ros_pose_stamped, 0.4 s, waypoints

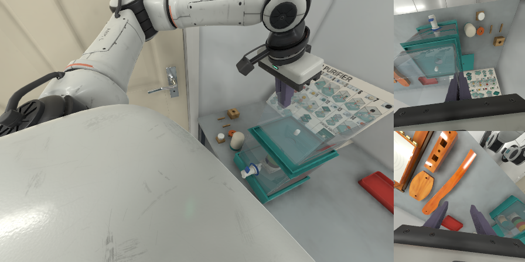R 469 -298 258, 20 6 -98, -28 96 1, 67. L 521 189 310, 48 -12 -87, 24 97 0, 3. Base. Head 54 49. Camera 116 64 569, 38 53 -75, 81 -58 0
right_pose: {position: {x: 0.4687, y: -0.2976, z: 0.2582}, orientation: {x: -0.139, y: 0.984, z: 0.018, w: 0.105}}
right_gripper: {position: 0.0675}
left_pose: {position: {x: 0.5211, y: 0.1892, z: 0.3104}, orientation: {x: 0.115, y: 0.960, z: -0.031, w: 0.253}}
left_gripper: {position: 0.0028}
base: {forward: 0.0000, left: 0.0000, turn_left: 0.000}
head: {pan: 0.949, tilt: 0.854}

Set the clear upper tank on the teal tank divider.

right_pose: {position: {x: 0.4686, y: -0.2977, z: 0.2583}, orientation: {x: -0.140, y: 0.984, z: 0.017, w: 0.105}}
left_pose: {position: {x: 0.5213, y: 0.1890, z: 0.3071}, orientation: {x: 0.118, y: 0.963, z: -0.018, w: 0.242}}
left_gripper: {position: 0.0003}
base: {forward: 0.0000, left: -0.0001, turn_left: 0.000}
